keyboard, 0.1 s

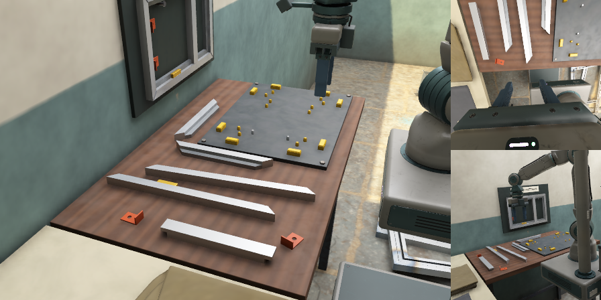R 187 303 787, 0 100 0, 35 0 94, 56. Camera 588, 0 50 87, 100 1 0

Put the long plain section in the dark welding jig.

> a12 f16 w5
